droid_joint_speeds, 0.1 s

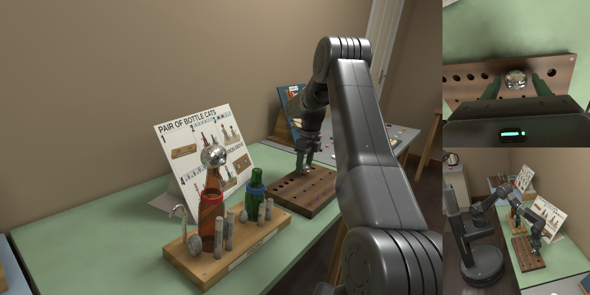R joints 59 59 53 0 69 -48, 347 -596 59, 0 1 -100, -20 -98 -1, 68. Torso joints 377. Base. Camera 125 390 483, 48 -80 -35, -85 -53 5

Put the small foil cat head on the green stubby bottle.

[0.00, 0.00, 0.00, 0.00, 0.00, 0.00, 0.38, 0.000, 0.000, 0.000, 0.00]
